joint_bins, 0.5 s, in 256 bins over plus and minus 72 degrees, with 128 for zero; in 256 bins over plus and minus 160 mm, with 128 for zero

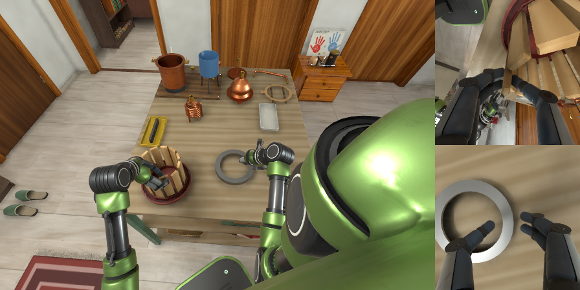R joints 42 -11 120 39 -88 90, 408 -425 825, 25 -24 -94, -69 -72 0, 43, tips 0 -30 146, 12 29 147, -12 30 146. L joints -23 8 117 12 -80 -150, 488 -49 936, -11 -49 -87, 99 -13 -5, 6, tips 0 11 144, 12 -11 146, -12 -12 146. Torso joints 596. Base. Head -32 53. Camera 95 -40 1594, 51 -32 -80, -53 -85 0

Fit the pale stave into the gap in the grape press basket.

128 128 128 128 128 128 86 128 128 128 128 128 128 128 128 128 128 126 126 128 132 127 0 128 128 128 128 128 128 128 128 128 128 128 128 128 128 128
